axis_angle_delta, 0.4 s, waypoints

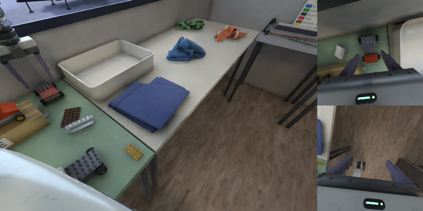R 510 -290 308, 0 0 -100, -4 -100 0, 128. L 393 717 92, 0 -1 -100, 95 -32 0, 84. Base. Head 24 47. Camera 144 32 463, 63 28 -73, 40 -92 0

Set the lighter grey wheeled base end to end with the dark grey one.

right position: 0.0 0.0 0.0
left position: 0.1 0.3 -6.3; rotation: 0.98 0.16 0.10 0.3
base: 0.0 0.0 0.0
